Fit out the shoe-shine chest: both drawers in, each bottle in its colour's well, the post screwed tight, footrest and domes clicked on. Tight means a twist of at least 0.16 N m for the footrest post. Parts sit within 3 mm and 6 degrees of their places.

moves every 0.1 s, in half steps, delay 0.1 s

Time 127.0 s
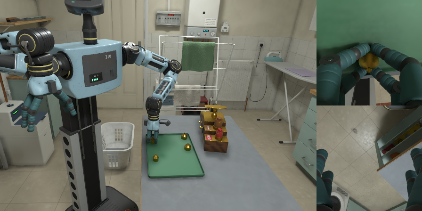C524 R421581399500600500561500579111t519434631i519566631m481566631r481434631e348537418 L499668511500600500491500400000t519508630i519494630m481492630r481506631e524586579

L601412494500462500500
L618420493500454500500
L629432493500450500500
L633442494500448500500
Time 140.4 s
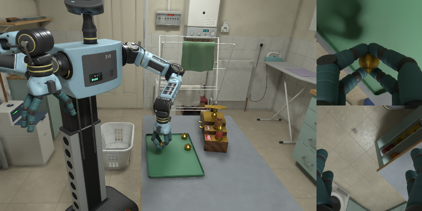C524 R421581399500600500561500579111t519434631i519566631m481566631r481434631e347537418 L512656487500600499589499455000t519505630i519492630m481493630r481506630e527586561

L585428604
L588432605
L588436607503502501500
L591440608
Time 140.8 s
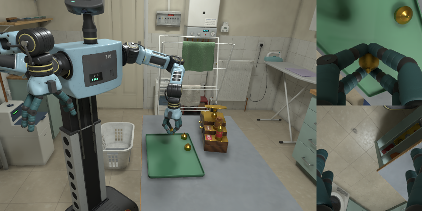C524 R421581399500600500561500579111t519434631i519566631m481566631r481434631e347537418 L524647501500600499589499454000t519505630i519492630m481493630r481506630e527580575

L591442608
L592444610500502500500
L592444610
L590446610
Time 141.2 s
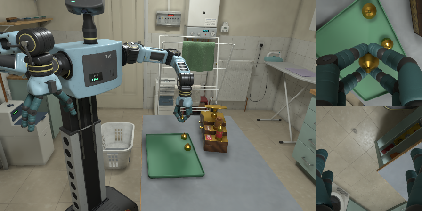C524 R421580399500600500561500579111t519434631i519566631m481566631r481434631e348537418 L539638517500600499588500453000t519505630i519492630m481493630r481506630e523572590

L589448608502502499500
L591448608
L592450610502502499500
L592454610
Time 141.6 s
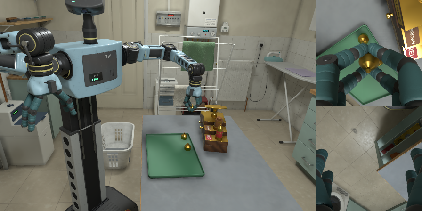C524 R421580399500600500561500579111t519434631i519566631m481566631r481434631e348537418 L555628537500600500588500452000t519505630i519492630m481493630r481506630e516566602

L593458611
L593462611
L595468613502502499500
L595476613
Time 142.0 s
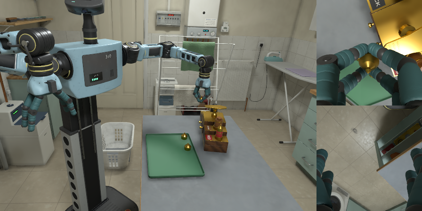C524 R421580399500600500561500579111t519434631i519566631m481566631r481434631e348537418 L570622554499600500587500452000t519505630i519492630m481493630r481506630e514564605

L595488613
L595508613501502497500
L591530608e525508471
L578562596501502497500e530512462
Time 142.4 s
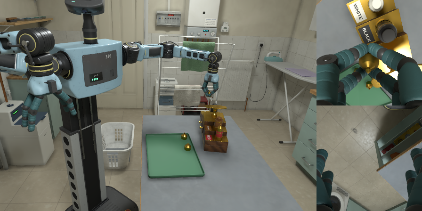C524 R421580399500600500561500579111t519434631i519566631m481566631r481434631e348537418 L584622570499600499587501451000t519505630i519492630m481493630r481506630e515565603

L564586578e531520455
L543594554
L524586531
L510560515
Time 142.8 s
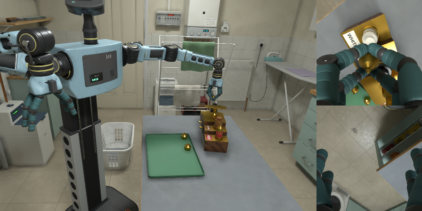C524 R421580400500600500561500579111t519434631i519566631m481566631r481434631e348537418 L594634581499600499587501450000t519505630i519492630m481493630r481506630e520567597

hold
hold
hold
L497500499
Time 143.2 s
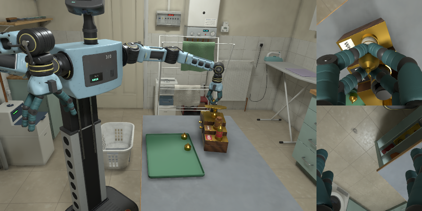C524 R421580400500600500561500579111t519434631i519566631m481566631r481434631e348537418 L595640583500600500587500450000t519505630i519492630m481493630r481506630e521570595

hold
hold
L497500497
L494502496
L494508496
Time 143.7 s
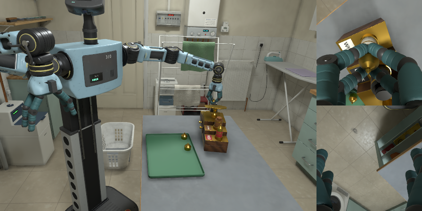C524 R421580399500600500561500579111t519434631i519566631m481566631r481434631e348537418 L595641582500600500587500450000t519505630i519492630m481493630r481506630e521570595

L495516498
L497522497
L497524499
L498518501
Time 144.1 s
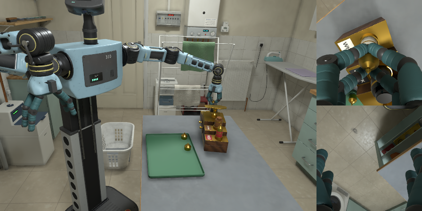C524 R421580400500600500561500579111t519434631i519566631m481566631r481434631e348537418 L594643582500600500587500450000t519505630i519492630m481493630r481506630e521571594

hold
hold
hold
hold
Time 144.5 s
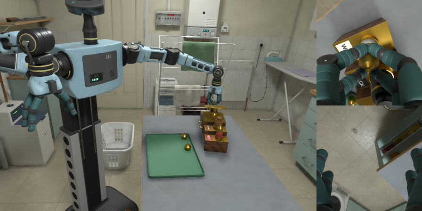C524 R421580399500600500561500579111t519434631i519566631m481566631r481434631e348537418 L594645582500600500587500450000t519505630i519492630m481493630r481506630e521571594

hold
hold
L495498498
hold
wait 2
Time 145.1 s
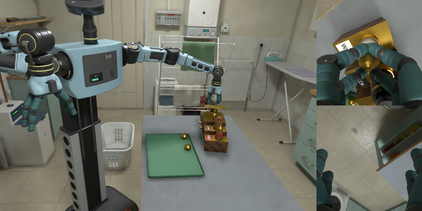C524 R421580400500600500561500579111t519434631i519566631m481566631r481434631e348537418 L594645582500600500587500450000t520505629i519492630m481493630r481506630e521571594

hold
Lt499495498i500509496m500510496r500491496
Lt499503500i500502499m500501499r500499499
Lt499511501i500493501m500492501r500509501
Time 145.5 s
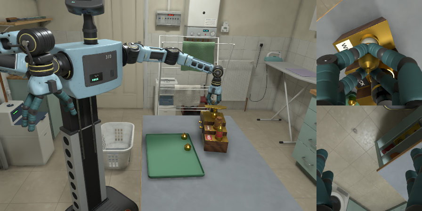C524 R421580400500600500561500579111t519434631i519566631m481566631r481434631e348537418 L594645581500600500587500450000t519506630i519492630m481493630r481506630e521571594

Lt499513501i500490501m500488501r500512501
Lt499512501i500489501m500488501r500513501
Lt500508501m500493501r500510501
Lt500502500i500497500m500498500r500503500
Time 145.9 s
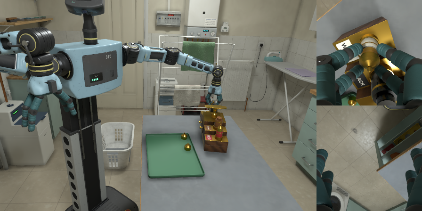C524 R421580399500600500561500579111t519434631i519566631m481566631r481434631e348537418 L594645581500600500587500450022t518520631i519482631m481482631r481519631e521571594

Lt500499500
L498490501i500501500
L498474501r500499500
L499462503
L503458507
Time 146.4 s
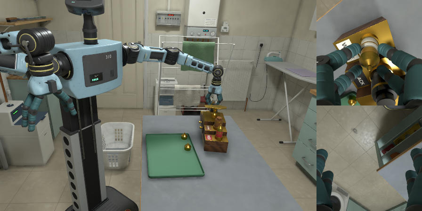C524 R421580399500600500561500579111t519434631i519566631m481566631r481434631e348537418 L594643581500600500587500450021t518519631i519481631m481482631r481519631e521570595

L507466517
L513480527
L513492527
hold
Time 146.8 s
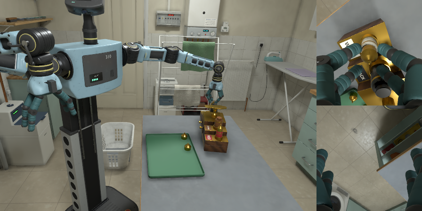C524 R421580399500600500561500579111t519434631i519566631m481566631r481434631e348537418 L596638584500600500587500450021t518519631i519482631m481482631r481519631e521570594

hold
hold
L499498503
hold
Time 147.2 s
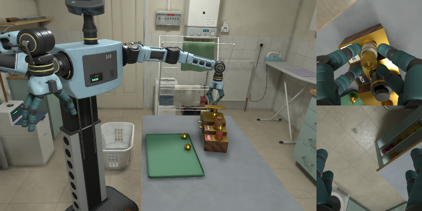C524 R421580400500600500561500579111t519434631i519566631m481566631r481434631e348537418 L597638586500600500587500450021t518519631i519482631m481482631r481519631e522570593

hold
hold
L497500499t500496500i500504500m500505500r500496500
L497502499
L498506501t500495500i500504500r500496500
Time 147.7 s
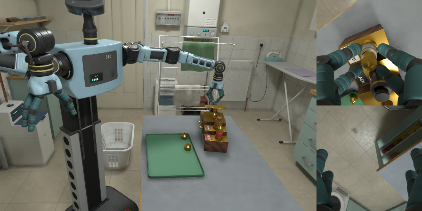C524 R421580399500600500561500579111t519434631i519566631m481566631r481434631e348537418 L597638586500600500587500450020t518518631i519482631m481483631r481518631e522570593

L498508501t500496500i500504500m500503500r500496500
L498512501t500492497i500512495m500513495r500487495
L498512501t500499500i500502500m500501500r500498500
L498514501t500495498i500508497m500509497r500492497
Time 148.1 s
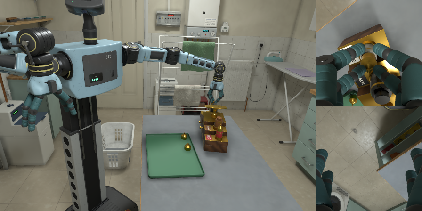C524 R421580399500600500561500579111t519434631i519566631m481566631r481434631e348537418 L597640586500600500587500450006t518511630i519489630m481489630r481511630e522570592

L498516501t500498499i500502499m500505498r500496498
L498520501t500498499
L500524500t500504502i500494503m500497502r500502502
L500528500
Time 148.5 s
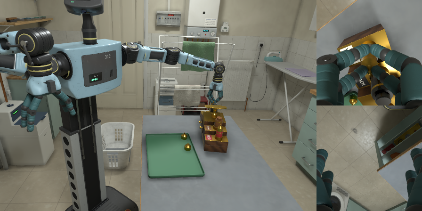C524 R420581399500600500561500579111t519434631i519566631m481566631r481434631e348537418 L597641586500600500587500450000t518508629i519493628m481491629r481511629e522571592

L501530502m500496503r500502503
L502530504i500498501
L502532504m500503500r500496500
L502532504m500504500r500494500
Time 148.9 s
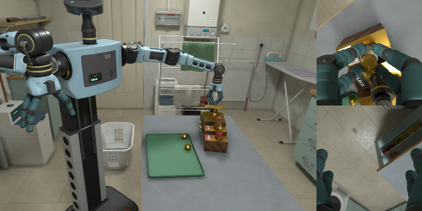C524 R420581399500600500561500579111t519434631i519566631m481566631r481434631e348537418 L596642585500600499587499450008t518512631i519488631m481484632r481517632e523572591

Lm500505500r500493500
L504504505m500506500r500492500
L504504505503500501500m500507500r500491500
Lr500490499
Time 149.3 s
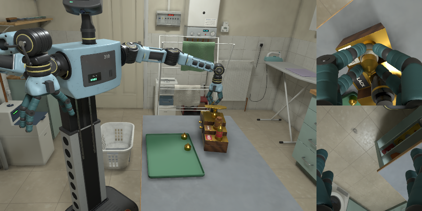C524 R420581399500600500561500579111t519434631i519566631m481566631r481434631e348537418 L596642585500600499587499450008t518512631i519488631m481484632r481517633e523572591

Lm500509498r500490498
Lr500490497
Lm500511497r500489497
L500496504t500512500i500488500m500499497r500502497
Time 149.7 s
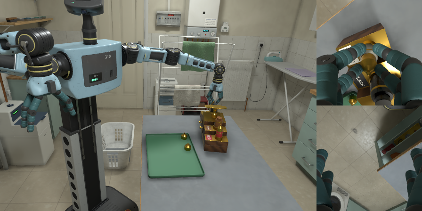C524 R421581399500600500561500579111t519434631i519566631m481566631r481434631e348537418 L597642585500600499587500450008t518512631i519488631m481483633r481515633e522572591

L499472503502502499500t500516500i500484500m500493497r500508497
L487444490502506499500i500486500m500491497r500510497
L468414470502516499500m500491499r500510499
L444408447502526499500m500494500r500507500
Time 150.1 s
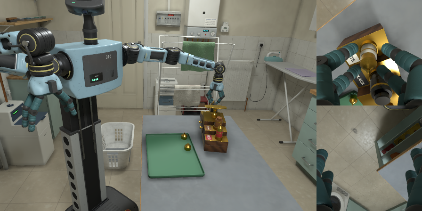C524 R422580400500600500561500579111t519434631i519566631m481566631r481434631e348537418 L596638585500600500586500449037t518527631i519474631m481477630r481523630e520569596

L424418425500536500500m500497501r500504501
L412440410500542500500m500498501
L406458400498546501500
L402474397499548503500
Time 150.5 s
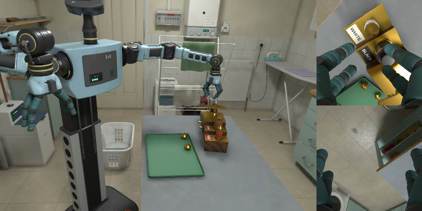C524 R421580400500600500561500579111t519434631i519566631m481566631r481434631e348537418 L586625573501600501575500433040t518528631i519472631m481472631r481528631e514565604

L400486396499550503500
L397494395499550503500
L397502395499550503500
L398516397499550503500
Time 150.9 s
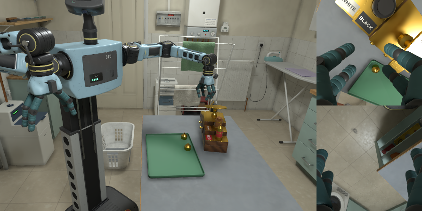C524 R421580399500600500561500579111t519434631i519566631m481566631r481434631e348537418 L571623557501600501554500416040t518528631i519472631m481472631r481528631e512564607

L400530398499550503500
L406550402499548503500
L414568410499544503500
L423590421499538503500
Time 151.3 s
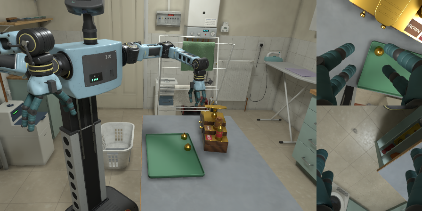C524 R421580399500600500561500579111t519434631i519566631m481566631r481434631e348537418 L556628541501600501531501405040t518528631i519472631m481472631r481528631e514566604

L435606436498530501500e526526464
L447620450498524501500
L462630464498518501500
L474624478498512501500
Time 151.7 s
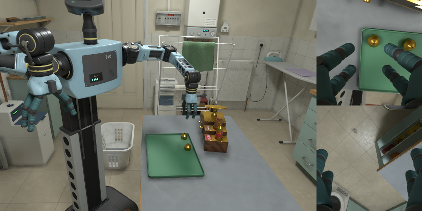C524 R421580399500600500561500579111t519434631i519566631m481566631r481434631e348537418 L546645531500600501514501401040t518528631i519472631m481472631r481528631e519571598

L485606489
L492576497
L496544500
hold
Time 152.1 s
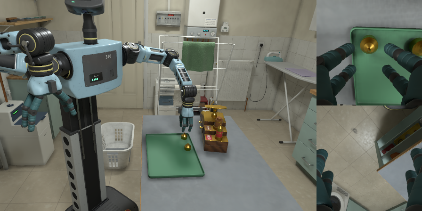C524 R421580399500600500561500579111t519434631i519566631m481566631r481434631e348537418 L544661528499600500510501401040t518528631i519472631m481472631r481528631e520575594

hold
hold
hold
hold
hold
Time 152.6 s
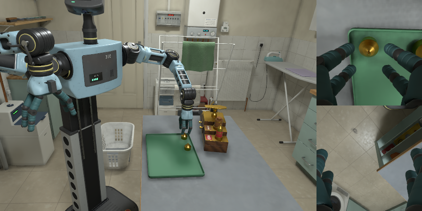C524 R421580399500600500561500579111t519434631i519566631m481566631r481434631e348537418 L544663528500600500510500401040t518528631i519472631m481472631r481528631e520576594

L501500502
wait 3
L499512503t500495500i500505500m500505500r500495500
L500524504
L500538504t500495500i500505500m500505500r500495500
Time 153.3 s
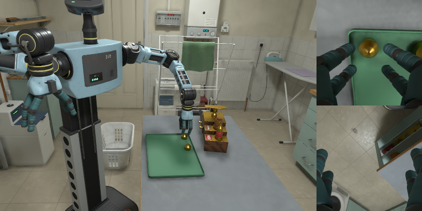C524 R421580399500600500561500579111t519434631i519566631m481566631r481434631e348537418 L544664528500600500510500401033t518524631i519475631m481475631r481525631e520576593

L501544502t500495500i500505500m500505500r500495500
L500544500t500495500i500505500m500505500r500495500
L499538503t500495500i500505500m500505500r500495500
L498524501t500495500i500505500m500505500r500495500
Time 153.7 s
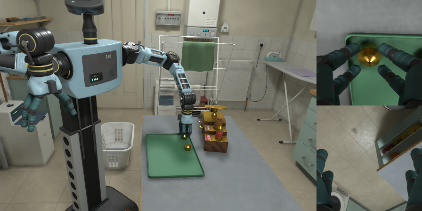C524 R421580399500600500561500579111t519434631i519566631m481566631r481434631e348537418 L544671529500600500510500401022t518519631i519481631m481480631r481520631e521579591

Lt500495500i500505500m500505500r500495500
Lt500501500i500505500m500501500r500495500
L499502503t500499499i500503499m500503499r500497499
Lt500495498i500508497m500509497r500492497
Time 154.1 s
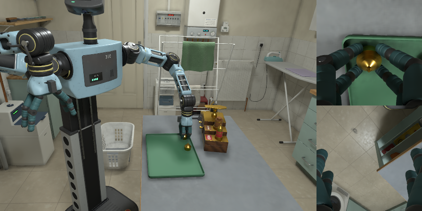C524 R421580399500600500561500579111t519434631i519566631m481566631r481434631e348537418 L544673529500600500510500401017t518517631i519484631m481482631r481517631e521580591

L499498503t500490497i500512495m500514495r500487495
L498478501i500513494m500514494r500486494
L500450500t500492497
L504416500
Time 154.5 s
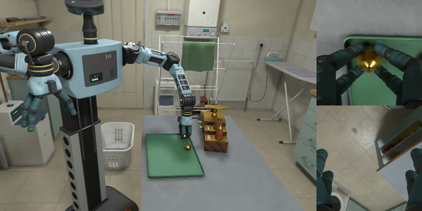C524 R421581399500600500561500579111t519434631i519566631m481566631r481434631e348537418 L544671529500600500510500401013t519514630i519485630m481485630r481515631e521579591

L510390498m500513495
L519376499i500512495
L531370496500502500500
L546374492
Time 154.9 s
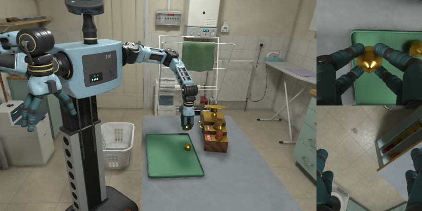C524 R421580399500600500561500579111t519434631i519566631m481566631r481434631e348537418 L547652528500600500510500401012t519514630i519486630m481485630r481515631e520573596

L562382488e514470486
L580398485500502500500
L598412482500502500500
L611432481500504500500
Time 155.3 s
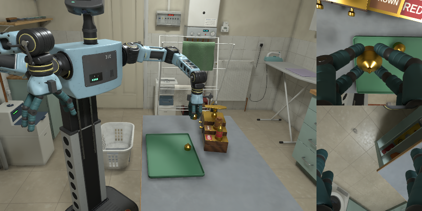C524 R421580399500600500561500579111t519434631i519566631m481566631r481434631e348537418 L556637526500600500509500400012t519514630i519486630m481485630r481515631e521570594

L620448477
L625464478500504500500
L623478478
L601498483
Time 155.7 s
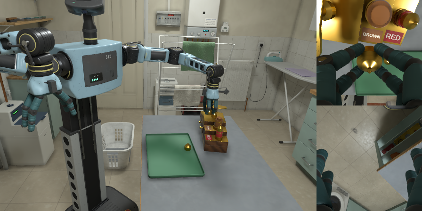C524 R421580399500600500561500579111t519434631i519566631m481566631r481434631e348537418 L578629522499600500507500400012t519514630i519486630m481485630r481515631e528569579

L575514487
L543518494
hold
hold
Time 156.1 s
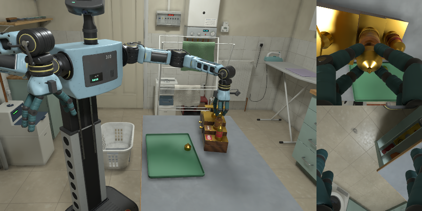C524 R421581399500600500561500579111t519434631i519566631m481566631r481434631e347537418 L588631520499600500507500400012t519514630i519486630m481485630r481515631e530570570

hold
hold
hold
L498506501
L498510501
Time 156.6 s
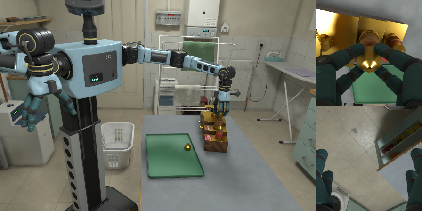C524 R421580399500600500561500579111t519434631i519566631m481566631r481434631e347537418 L588631520500600500507500400012t519514630i519486630m481485630r481515631e530570570

L498516501
L498518501
L498520501
L498520501
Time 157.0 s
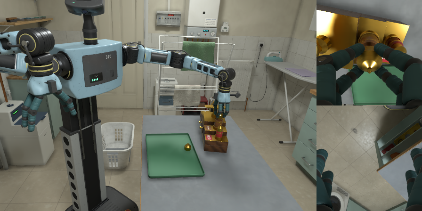C524 R421580399500600500561500579111t519434631i519566631m481566631r481434631e347537418 L588634520500600500507500400012t519514630i519486630m481485630r481515631e530571569

hold
hold
hold
hold
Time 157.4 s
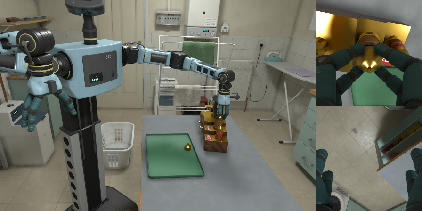C524 R421580399500600500561500579111t519434631i519566631m481566631r481434631e347537418 L588636520500600500507500400012t519514630i519486630m481485630r481515630e530572569

Lt499497499i500507497m500508497r500492497
Lt499504501i500498500m500499500r500501500
Lt499509501i500492501m500493501r500507501
Lt500509501i500491501m500492501r500508501
Li500492501m500492501r500507501
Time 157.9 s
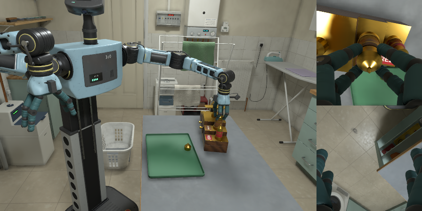C524 R421580399500600500561500579111t519434631i519566631m481566631r481434631e348537418 L588636520500600500507500400025t518521631i519480631m481480631r481520631e530572569

Lt500502500i500496500m500497500r500503500
Li500499500
L497496503
L497482503
L496468502
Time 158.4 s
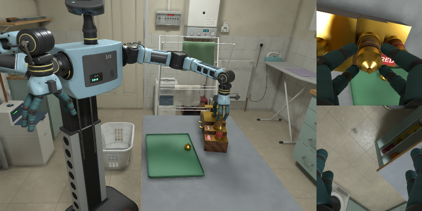C524 R421580399500600500561500579111t519434631i519566631m481566631r481434631e347537418 L588636520500600500507500400031t518523631i519476631m481477631r481523631e530572570

L492458501
L486460502
L477472501
L468486500
